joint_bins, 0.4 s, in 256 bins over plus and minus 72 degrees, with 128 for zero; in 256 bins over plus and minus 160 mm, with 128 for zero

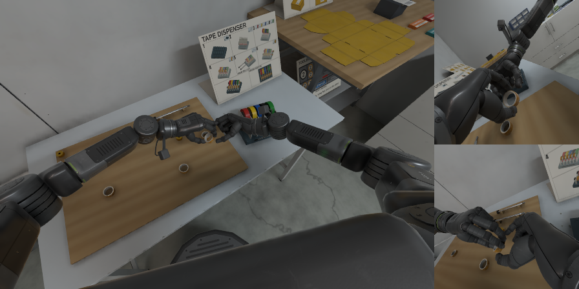R joints 34 45 -59 83 134 -28 -10, 472 -105 114, -19 90 -39, 98 18 -6, 30, tips 15 15 124, 15 76 125, 7 44 74, -10 40 66, -21 39 60. L joints 52 23 -76 76 123 -30 -71, 467 -78 111, 4 -53 -85, -18 83 -53, 30, tips 16 -20 124, 24 -66 126, 7 -65 125, -10 -43 56, -22 -41 51. Torso joints 349. Base. Head -13 56. Camera 66 -17 678, 53 -12 -84, -22 -97 0

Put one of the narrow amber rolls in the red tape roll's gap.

128 127 128 128 128 128 128 76 128 128 128 128 128 128 127 128 128 129 128 128 129 128 128 128 128 128 128 128 128 128 40 128 128 128 128 128 128 128 128 128 128 128 128 128 128 128 128 128 128 128 128 128
